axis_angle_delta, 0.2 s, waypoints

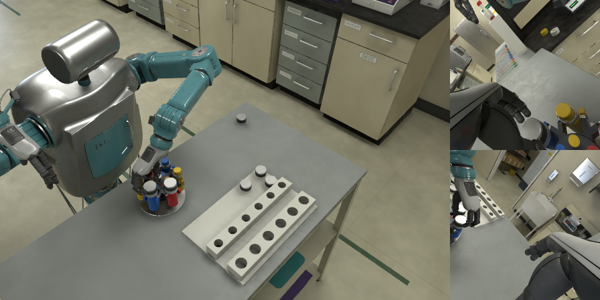R 299 -314 322, 0 0 -100, 100 -1 0, 96, tips 15 -12 123, 21 106 124, 4 106 125. L 435 -92 150, 1 0 -100, 9 100 0, 41, tips 15 -19 125, 21 -75 125, 4 -75 125. Base. Camera 1035 -568 1016, -40 59 -70, 83 56 1

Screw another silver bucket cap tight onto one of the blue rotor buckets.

right position: 0.0 0.0 0.0; thumb: 0.0 0.0 0.0; index: 0.0 0.0 0.0
left position: 0.0 -0.1 0.1; rotation: -0.03 0.00 1.00 22.1; thumb: 0.0 0.1 0.0; index: 0.0 0.0 0.0; middle: 0.0 0.0 0.0
base: 0.0 0.0 0.0
